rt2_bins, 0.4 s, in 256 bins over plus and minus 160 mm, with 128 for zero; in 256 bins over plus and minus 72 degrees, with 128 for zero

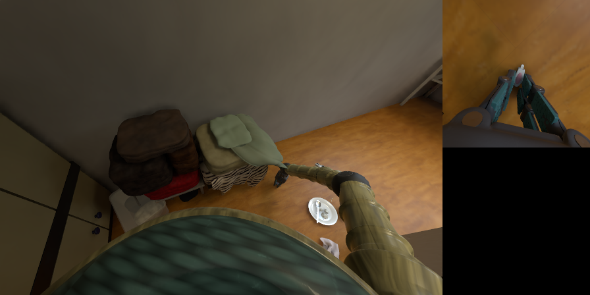R 787 -286 22, 0 0 -100, -39 -92 1, 16. Base. Head 15 50. Camera 125 20 1157, 62 17 -77, 26 -97 0

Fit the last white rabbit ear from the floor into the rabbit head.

0 127 128 151 129 130 127 239 128 128 128 128 128
